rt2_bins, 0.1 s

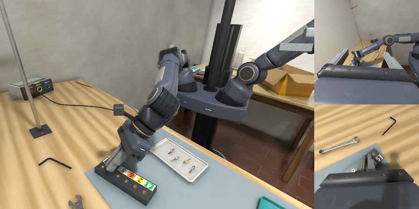R 777 -39 48, 55 -35 -76, -54 -84 0, 6. L 457 280 389, 27 -96 -7, -92 -23 -32, 110. Camera 994 225 405, -77 -46 -45, -54 84 7

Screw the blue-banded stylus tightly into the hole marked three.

0 128 128 128 128 128 128 222 128 128 128 128 128 128 0
